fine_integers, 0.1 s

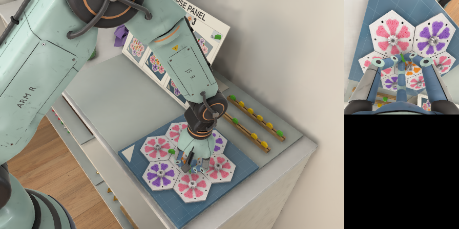R 407 -73 54, -7 5 -100, -4 100 5, 4, tips 0 -8 146, 11 7 147, -8 4 146. Base. Camera 74 -425 776, 41 54 -73, 79 -61 -1
40699,-7280,5370,635,-30743,-751,450,0,-839,14635,1140,676,14710,-795,444,14598,0,0,0

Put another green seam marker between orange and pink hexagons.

40693,-7288,5070,490,-30699,-653,0,100,-439,14436,242,-22,14116,-392,635,14493,-4,7,0
